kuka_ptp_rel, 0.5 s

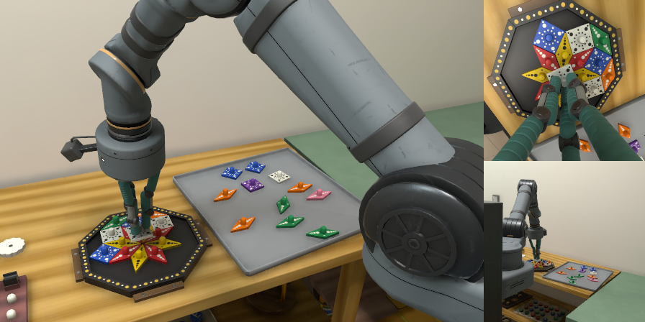R joints -32 4 44 91 -18 42 89, 606 278 66, 16 0 -99, 90 41 15, 11. Torso joints 762. Base. Camera -10 365 535, 79 -37 -49, -41 -91 3

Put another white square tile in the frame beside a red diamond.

PTP_REL {A1 -5.72, A2 0.10, A3 0.35, A4 3.89, A5 -1.61, A6 -3.38, A7 12.63}
GRIP(8.2)
